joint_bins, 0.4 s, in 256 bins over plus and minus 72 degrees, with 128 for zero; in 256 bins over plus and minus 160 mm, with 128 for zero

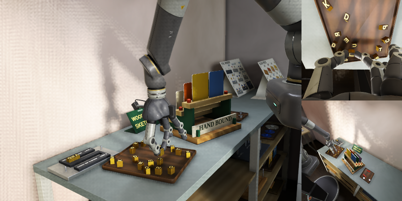R joints -42 49 -51 123 49 46 48, 492 -27 960, -1 -4 -100, -37 -93 4, 14, tips 0 -20 175, 30 111 168, 0 17 177, -30 111 167. Torso joints 900. Base. Camera 293 763 1297, 27 -94 -21, -96 -26 -5

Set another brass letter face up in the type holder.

139 136 135 98 108 134 100 0 128 128 128 128 120 133 128 128 128 128 120 133 129 128 128 128
